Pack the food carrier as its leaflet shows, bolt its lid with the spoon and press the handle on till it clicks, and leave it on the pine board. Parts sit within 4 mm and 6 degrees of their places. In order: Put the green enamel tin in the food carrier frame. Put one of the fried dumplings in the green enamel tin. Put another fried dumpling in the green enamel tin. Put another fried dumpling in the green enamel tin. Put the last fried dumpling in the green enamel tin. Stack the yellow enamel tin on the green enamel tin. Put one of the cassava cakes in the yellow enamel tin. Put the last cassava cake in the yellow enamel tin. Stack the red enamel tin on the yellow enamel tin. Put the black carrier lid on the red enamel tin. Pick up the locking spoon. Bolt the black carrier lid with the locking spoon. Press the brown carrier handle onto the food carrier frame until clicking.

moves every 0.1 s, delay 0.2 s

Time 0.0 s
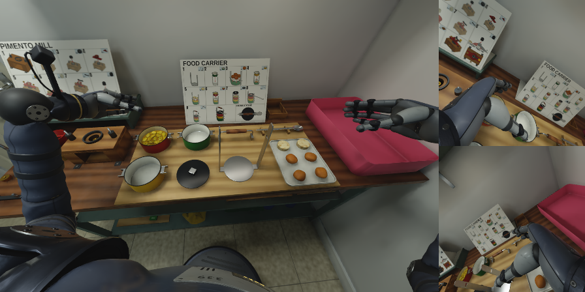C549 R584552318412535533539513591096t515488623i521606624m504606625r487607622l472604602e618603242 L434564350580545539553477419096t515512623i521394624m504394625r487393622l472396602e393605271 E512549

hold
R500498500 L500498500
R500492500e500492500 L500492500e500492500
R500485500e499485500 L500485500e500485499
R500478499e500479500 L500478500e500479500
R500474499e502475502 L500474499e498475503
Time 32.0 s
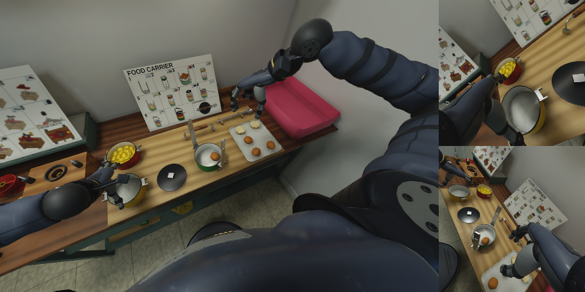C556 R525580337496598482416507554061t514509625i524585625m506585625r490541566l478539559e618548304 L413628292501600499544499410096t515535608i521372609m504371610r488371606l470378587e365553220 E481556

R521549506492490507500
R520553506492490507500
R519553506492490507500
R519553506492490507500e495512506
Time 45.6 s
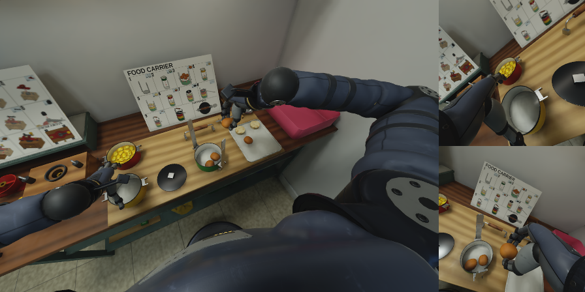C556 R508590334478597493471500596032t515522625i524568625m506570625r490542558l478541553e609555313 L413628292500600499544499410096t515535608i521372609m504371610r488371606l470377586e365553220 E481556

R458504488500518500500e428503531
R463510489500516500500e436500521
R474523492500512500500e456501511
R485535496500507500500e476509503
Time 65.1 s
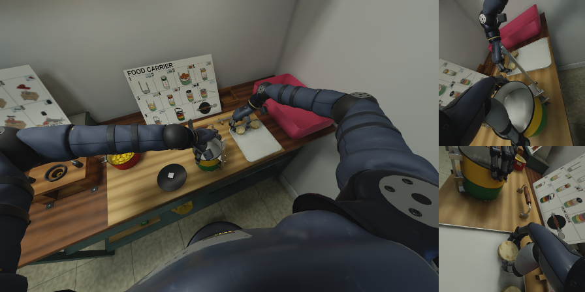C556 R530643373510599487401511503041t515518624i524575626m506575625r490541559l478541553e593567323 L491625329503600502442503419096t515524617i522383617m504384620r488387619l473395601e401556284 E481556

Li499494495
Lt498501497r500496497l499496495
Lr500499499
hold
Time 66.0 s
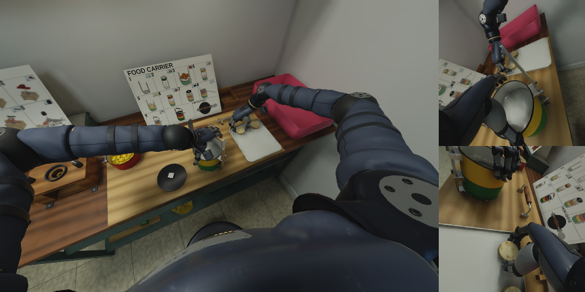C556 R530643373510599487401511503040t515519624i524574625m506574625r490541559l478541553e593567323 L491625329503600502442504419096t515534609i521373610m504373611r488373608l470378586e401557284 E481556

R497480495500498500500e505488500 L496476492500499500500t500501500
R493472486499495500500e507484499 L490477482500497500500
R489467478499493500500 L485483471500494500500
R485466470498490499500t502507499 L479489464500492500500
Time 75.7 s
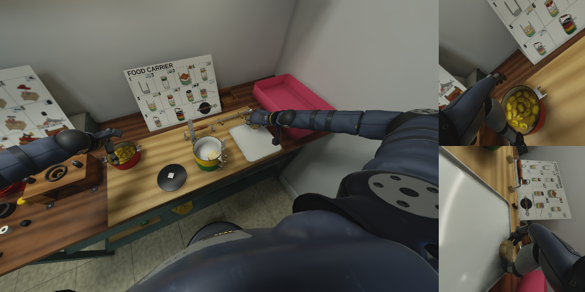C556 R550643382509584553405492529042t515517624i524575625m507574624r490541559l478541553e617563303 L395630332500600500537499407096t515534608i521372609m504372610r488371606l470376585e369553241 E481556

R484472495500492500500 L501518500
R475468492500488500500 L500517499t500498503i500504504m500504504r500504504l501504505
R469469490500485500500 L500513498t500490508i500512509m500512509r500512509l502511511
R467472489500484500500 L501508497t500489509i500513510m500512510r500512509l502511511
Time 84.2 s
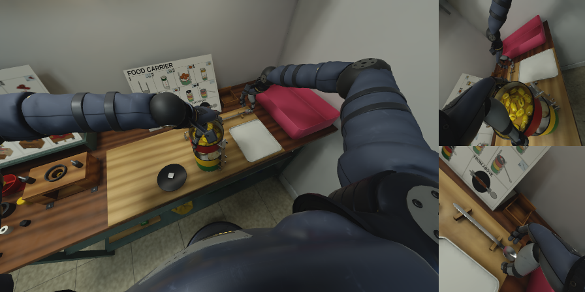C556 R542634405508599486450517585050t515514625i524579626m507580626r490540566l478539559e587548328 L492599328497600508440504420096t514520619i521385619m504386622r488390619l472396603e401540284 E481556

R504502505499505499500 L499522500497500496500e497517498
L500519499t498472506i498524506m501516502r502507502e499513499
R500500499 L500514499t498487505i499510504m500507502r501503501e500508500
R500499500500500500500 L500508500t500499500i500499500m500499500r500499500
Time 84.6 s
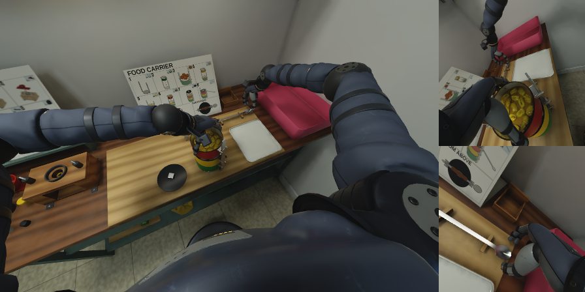C556 R545636409508598481460521589050t515514625i524579626m507580626r490540566l478539559e581551330 L492610329505600502441504420096t514521619i521387620m504387623r488390620l472396603e399548283 E481556

L500503500t500501499i500498499m500498499r500498499l500498499
Lt500501499i499497498m500497498r500496498l500497498
Lt501503498i499497497m500496497r500496497l500495497
Lt503507495i499492493m500490492r500493494l500490492
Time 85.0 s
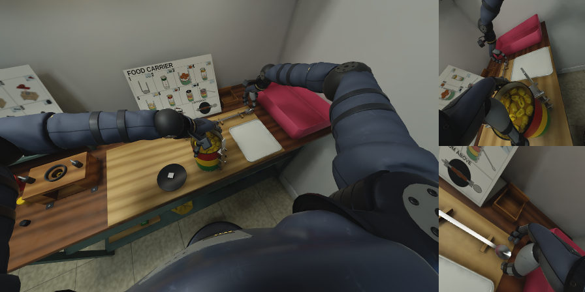C556 R545635409508598481460521589050t515514625i524579626m507580626r490540566l478539559e581551330 L492612329504600502441504420096t514523617i522383619m504385622r488388619l472395602e399550283 E481556

Lt499511489i500490491m500490491r500490492l499486488
Lt497508491i500493494m500492492
L500497499t499503496m500496496r500491494
L500492499t501499501
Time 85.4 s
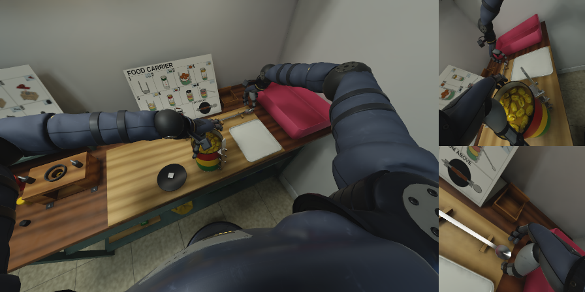C556 R545635409508598481460521589050t515514625i524579626m507580626r490540566l478539559e581551330 L491613329505600502441504420096t515533610i521375611m504375614r488379612l472385594e399550283 E481556

L500484500l499496496
L500478500
L500479500l499496496
L500484500
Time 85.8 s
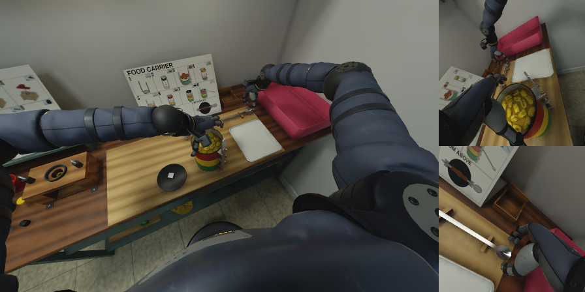C556 R545635409508598481460521589050t515514625i524579626m507580626r490540566l478539559e581551330 L492608329505600502441504420096t515534609i521374610m504373611r488373608l471381590e399548283 E481556

L499491500
hold
L500499500
hold
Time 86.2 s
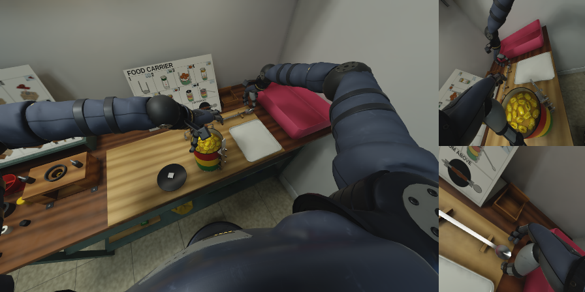C556 R545635409508598481460521589050t515514625i524579626m507580626r490540566l478539559e581551330 L491602329505600502441504420096t515534609i521374610m504373611r488372608l470378587e398544283 E481556

hold
Lt500499502i499502502m500503501
Lt500494506i497507507m500527506r499511506l500503503
Lt501488510i496514511m500563495r500553506l502529518
Lt500483511i495518511m501573473r501581479l506566510
Lt503485508i497515508m502553459r503570454l508577478
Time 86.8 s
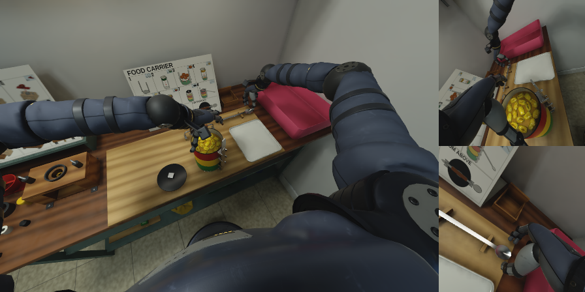C556 R545635409508598481460521589050t515514625i524579626m507580626r490540566l478539559e581551330 L492602329505600502441504420096t515530613i519377614m504389616r487379611l471380589e399544283 E481556

Lt500490505m502523468r502535455l506553458
Lr501508476l502518463
Lm501502496
Lt499498501i499502501r500500497l501499494
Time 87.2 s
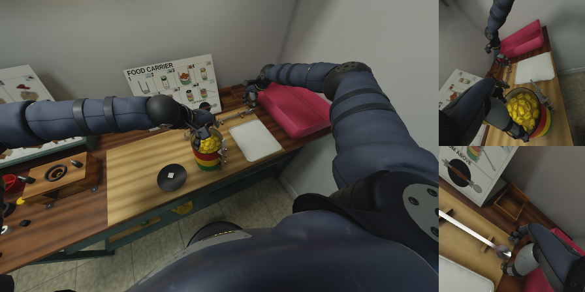C556 R545635409508598481460521589050t515514625i524579626m507580626r490540566l478539559e581551330 L492602329505600502441504420074t516514623i515394624m506455577r490460570l478462570e399544283 E481556

L496499497500502500500t500494502i500506502m500500499
L490498493500505500500t500499500i500501500
L479495486499509500500t500494501i500505501
L470492478498514500500t500488502i500509502m500500499r500500499l500500499e472489474
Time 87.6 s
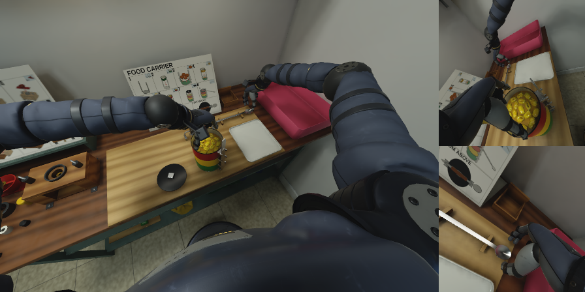C556 R545635409508598481460521589050t515514625i524579626m507580626r490540566l478539559e581551330 L490602328505600502439504421067t515509624i515398625m506456575r490460566l479461560e398544282 E481556

L463491474498517500500t500498500i500498499r500499500e468489467
L461491473498518500500t500496500i500499499m500501500r500500501l500500501
L461491473498519500500i500502498m500500501r500500501l500500501
L461491473498519500500t500495500
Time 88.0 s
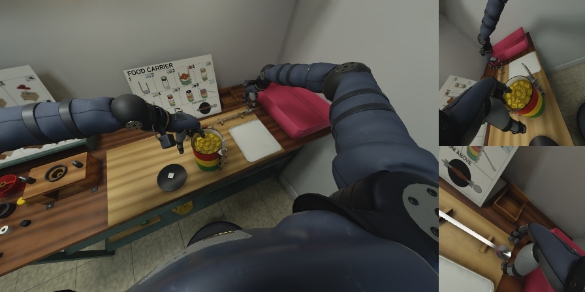C556 R545636409508598481460521589050t515514625i524579626m507580626r490540566l478539559e581552330 L477599319504600499424502435056t516503625i515407627m506456574r490460565l479461559e387541272 E481556

L465500477498519500500t500490500
L471512483497519500500t500495500
L478527491497519500500t500485500i500511500m500500498r500500498l501500498
L485539499497519500500t500498500i500504500m500500499r500500499l501500500
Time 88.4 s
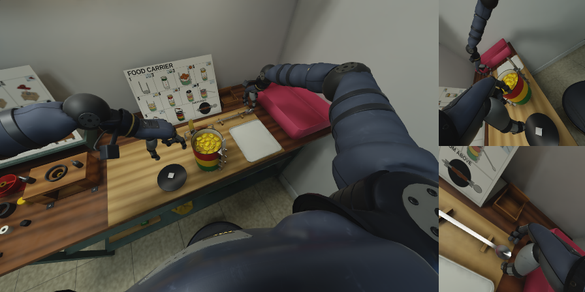C556 R545636409508598481460521589050t515514625i524579626m507580626r490540566l478539559e581552331 L462598309504600496409502458047t516496625i515410626m506456575r490460566l478461560e375543256 E481556

L489546503498519500500t500491500i500510500r500500501e506523510
L490548504498519500500t500494499i500508499r500499500l500500499
L490547504499518501500t500502500i499500500m500500501r500500501l499500500
L491545503499518501500t500498500i500501500l500500501
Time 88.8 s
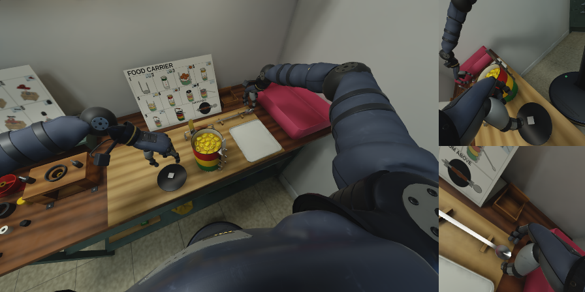C556 R545636409508598481460521589050t515514625i524579626m507580626r490540566l478539559e581551330 L455614308502600492401501485035t516488625i515419626m506456573r490460566l479461560e375552255 E481556

L492536502499514500500t500490499i501512499m500500499r500500499l501500500
L495525502499510500500t499500500i500501500m500501500r500500499l501500500
L497513501t499500500i500499500m500500501r500500499
L499504500500502500500m500500501r500500501
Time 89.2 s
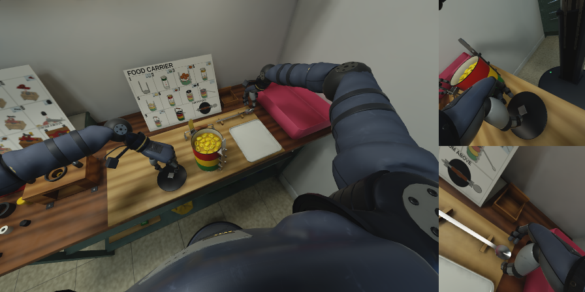C556 R545636409508598481460521589050t515514625i524579626m507580626r490540566l478539559e581551330 L452632309500599489400501508024t515481624i516428625m506456574r490460566l479461560e379563260 E481556

hold
hold
hold
hold
hold
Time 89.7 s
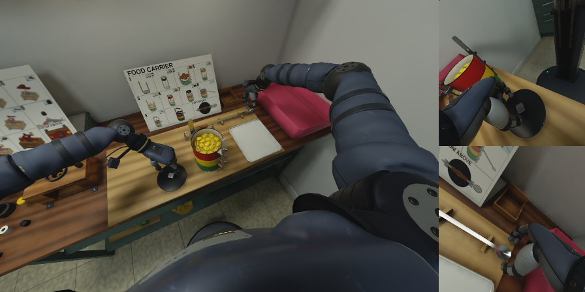C556 R545636409508598481460521589050t515514625i524579626m507580626r490540566l478539559e581551330 L451634309500599489401501511029t515484625i515423625m506456574r490460566l479461559e381565261 E481556

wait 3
R500505499 L500505499501502501500e501498502
R500510498 L500511498501503501500
R500516497 L500517498501503501500
R500518498t500505500i500495500m500495500 L500520498500503500500t501494500i500504500
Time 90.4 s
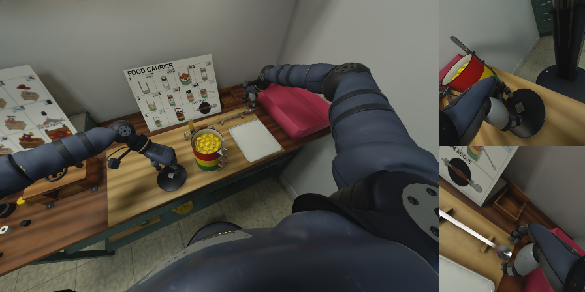C556 R545637409508598481460521589050t515514625i524579626m507580626r490540566l478539559e581552330 L451635309499599490401500513029t515484625i515423625m506456574r490460566l479461559e381565262 E481556

R500515498i500494500 L500516499500502500500t500486500i500512500
R500509499t500505500i500494500m500494500 L500510499i500512500
Rt500504500i500493500m500494500 L500505500t500488500i500513500
Rt500504500i500493500m500494500 Lt500496500i500506500
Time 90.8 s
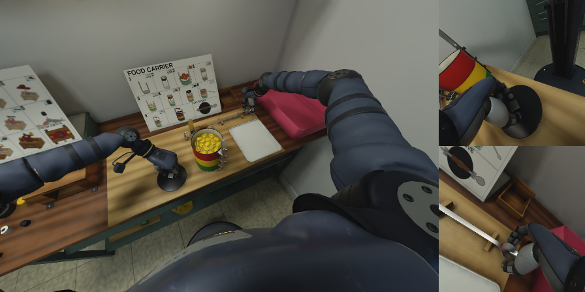C556 R545644408508598481460521589042t515518625i524574626m507575626r490540566l478539559e580556330 L451642308498599490401500516017t515475625i515430626m506456574r490460566l479461559e382568262 E481556

Rt500504500i500493500m500494500 Lt501495498i501505498m500500499r500500499l500500499
Rt500505500i500493500m500494500 Lt501491497i502509497m500500497r500500497l500500497
R500500500t500505500i500493500m500494500 L500500500t501489496i502510496
Rt500505500i500493500m500494500 Li501510497m500500497r500500497
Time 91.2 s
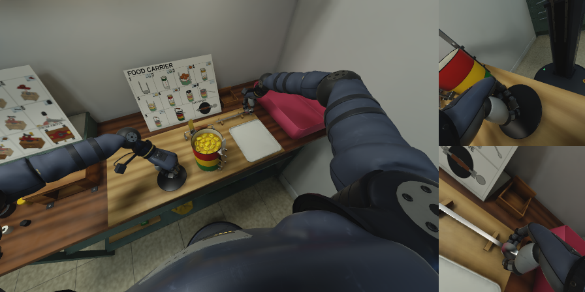C556 R545644408508598481460521589030t515522625i524566626m507568626r490540566l478539559e579556331 L451643308498599490401499516009t515470625i515436625m506456574r490460566l479461559e382569263 E481556

Rt500500499i499499499m500494499 Lt501489497i501511497m500500497r500500497l501499497
Rm500494499 Lm500500497
Rm500494500 Lm500500497r500500497
Rt500499500i500501500 Lm500500497r500500497l500500498
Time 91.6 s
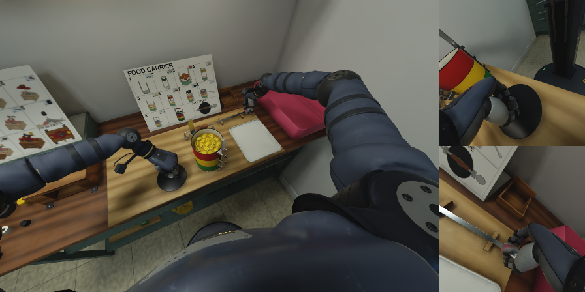C556 R545644408508598481460521589020t515526624i524561626m507561625r490540566l478539559e579556330 L451643308498599490401499516008t515470624i515436625m506456570r490460562l479460555e383569263 E481556

Rm500495500
Rm500494499 Lm500500497r500499497l500500498
Rt500502500m500499499
Rt500510499i500496499m499497498r500500499l501500499 Lm500500497l500499499
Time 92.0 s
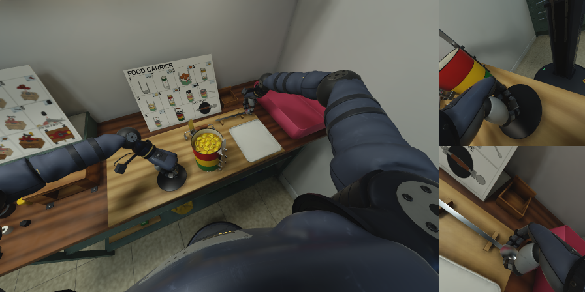C556 R545644408508598481460521589020t515524624i523563625m507555625r490540566l478539559e579556330 L451643308498599490401499516008t515470624i515436625m507456567r490460559l479460553e383569263 E481556

Rt501517496i499492498m499495497r500500497l501500497
Rt502520494i499490497m499492496 Lm500499498r499499499l500499499
Rt501514496r500500497
Rt500513496i499495498m499490495r500500497l501500498
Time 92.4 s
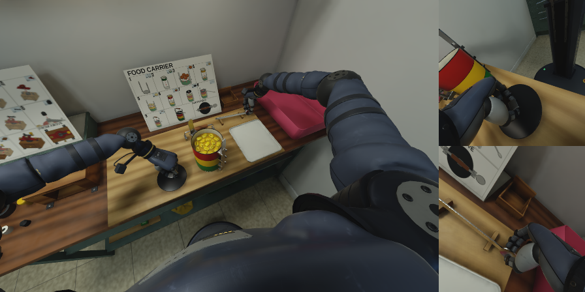C556 R545644408508598481460521589007t515532623i523557624m506552624r490540564l479539557e579556330 L451643308498599490401499516008t515470624i515436625m507456564r490459557l478459552e383569263 E481556

Rt499509498i499496499m499491497l501501498 Lr500498499l500499500
Rt499507499i499497500m500493498r500500497l500501498
Rt499508498r500501497l500500498
Rt499511497i500496499m500493497l500500498
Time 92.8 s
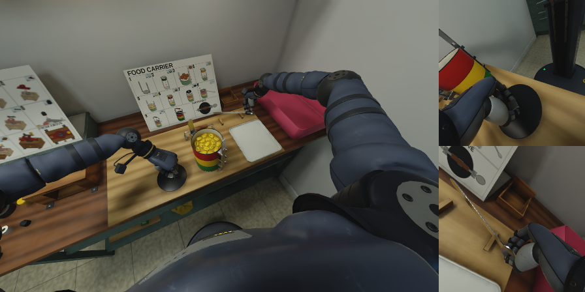C556 R545644408508598481460521589005t516533623i523555624m505550624r490540561l479540555e579556330 L451643308498599490401499516009t515470624i515436625m507455563r490457556l478458551e383569263 E481556

Rt498512497i500495499m500492497r500501497l500501498
R500498500 L500498499
R500495499 L500494499
R501488497499500500500t498512496r500501499l500501499 L501486500500499500500
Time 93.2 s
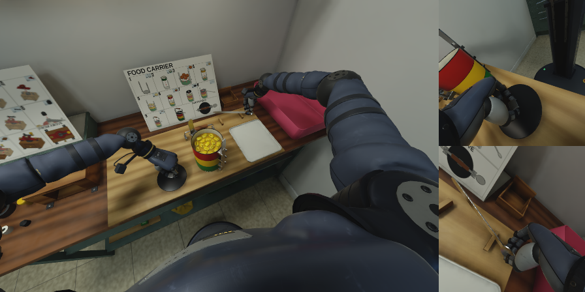C556 R545644408508598481460521589005t517532624i523555624m507550625r490541558l478541552e579556330 L451643308498599490401500516009t515470624i515436625m507455563r490457556l478458551e383569263 E481556

R502481494498501500500 L502477501500497500500e495486499
R504476486495504501500 L505465502500493500500e493480498
R506475476491506501500t498513496i499497499m498493496r500502499 L509457502500489500500e492478496
R509476467487508501500t498514496 L511453503500485500500e492475495
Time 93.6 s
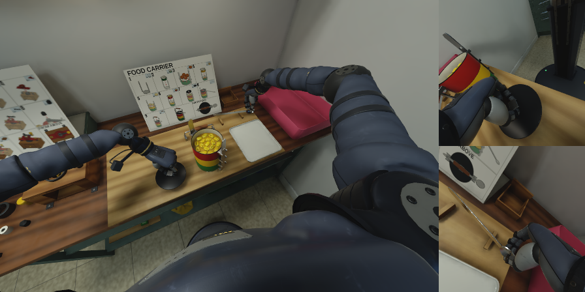C556 R545638406508597479462523589005t517532624i523554625m508549625r490542556l478542551e582553330 L452636308498599490401499513009t515470624i515436625m507455563r490457556l478458551e381566262 E481556

R509478461485509502500t498516495i499496498m498491495 L513451504500483500500
R510479459484509502500t498517494i499494497 L513450504500482500500
R511480459483509502500t498518493 L514451504500481500500
R511480459483510502500m498490495 L514454504499481500500
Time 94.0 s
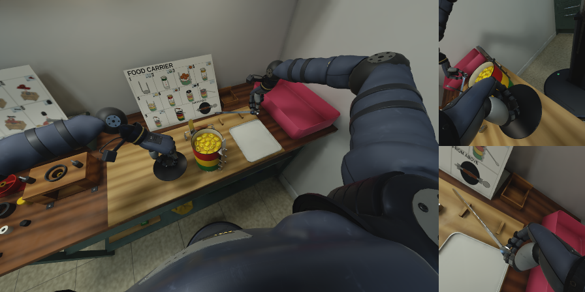C556 R548628391502592461472538588005t517532624i523554625m507549625r490543556l478542551e591544326 L457616310500599490400499490009t515470624i515436625m507455563r490457556l478458551e378555260 E481556

R510480459483510502500t498518494 L514459504499482499500e501472500
R510480461484509502500 L515471504500482499500e503475502
R509482464485509502500 L517484503500481500500
R507485473489507501500 L518495503500481500500
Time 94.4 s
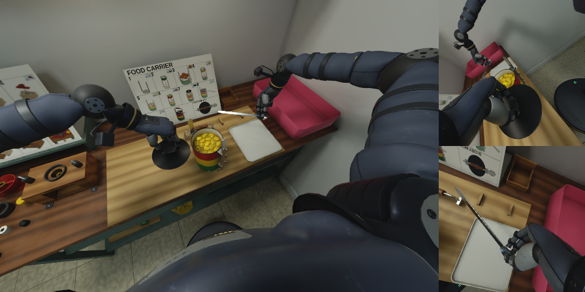C556 R553619373493580441482557580004t516533624i523554624m504549625r490543556l478542551e601539319 L463596312503599490407499464009t515470624i515436625m507455563r490457556l478458551e377543260 E481556

R505491481492504501500 L519503503500482500500
R502495491 L519505503500482500500
Rt497514495i499495498m501492495 L519505503500482500500
R499500500499500500500t497511496i500496499m501493496 L520504505500482500500
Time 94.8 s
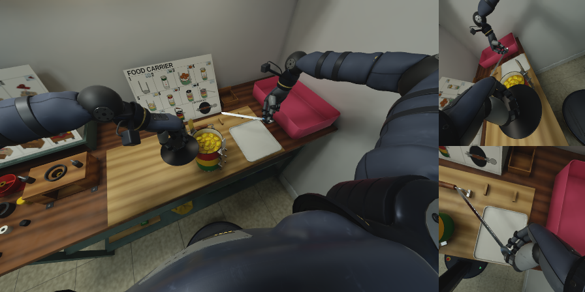C556 R555614362486571431488568573004t516533624i523555624m504549625r490543556l478542551e608539314 L471595314506599491420499440009t515470624i515436625m507455563r490457556l478458551e380537262 E481556

L521504508500484499500
R500500500t497512496 L523504516500488499500e522498524
L525504525500493500500e526499527
L524504529500496500500e528501526
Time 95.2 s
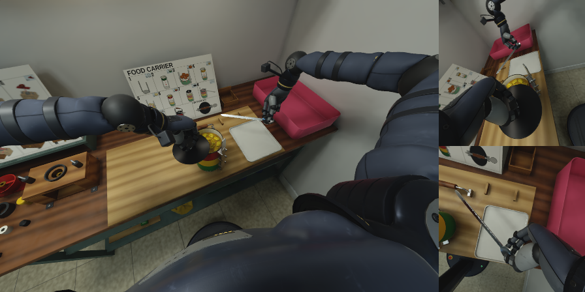C556 R555614362486570430488569572005t516532624i524554625m505549625r490543556l478542551e608539314 L479597316508599493437499422009t515470624i515436625m507455563r490457556l478458551e386535269 E481556

L521504527
L514502519
L508501510
L503500504
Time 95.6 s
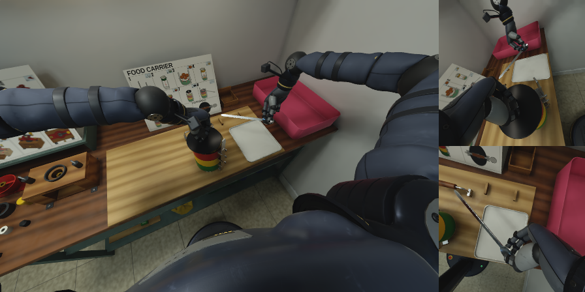C556 R555614362486570430488569572005t516532624i524554625m505549625r490543556l478542551e608539314 L489600328508599492441499419009t515469624i515436625m507455563r490457556l478458551e396535280 E481556

hold
hold
hold
L500502499500501500500
L500505499500501499500
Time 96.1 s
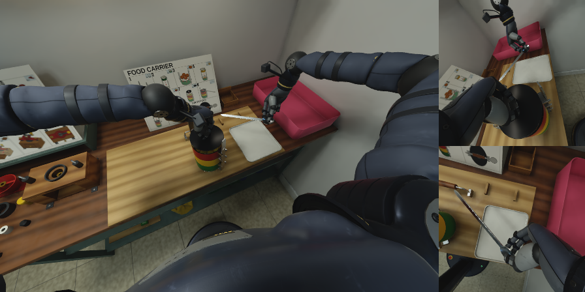C556 R555614362486570430488569572005t516532624i524554625m505549625r490543556l478542551e608539314 L490600330509599493441499419009t515469624i515436625m507455563r490457556l478458551e399536282 E481556

L499507500500501499500
Rt496512496i499496498 L499508500500501499500
L500508500
L500507499t500492498i501508498
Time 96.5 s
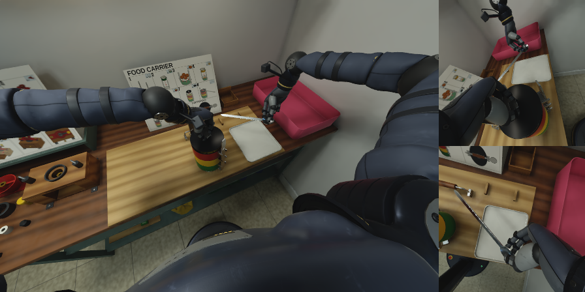C556 R555614362486570430488569572005t516532624i524554625m505549625r490543556l478542551e608539314 L490602330509599493440500420009t515469624i515436625m507455563r490457556l478458551e399537282 E481556

L500504499t500497499i500503499
L500502500t500501500i500499500
L500501500t500502500i500498500
Lt500503500i500497500
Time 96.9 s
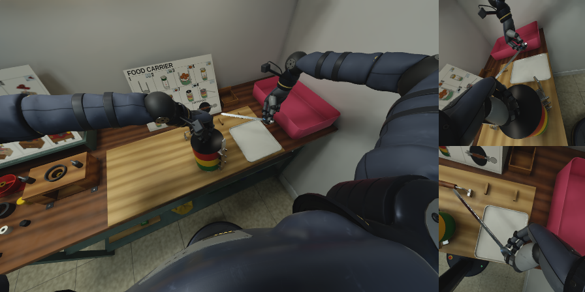C556 R555614362486570430488569572005t515532624i524554624m505549625r490543556l478542551e608539314 L490605329510599492439500420009t515470624i515436625m507455563r490457556l478458551e398540282 E481556

Lt500504500i500496500
Lt500511500i500489500m500501505r500502504l501502503
Lt500510500m500501506r500501503l500501503
Lm500500507r500502507l500501504
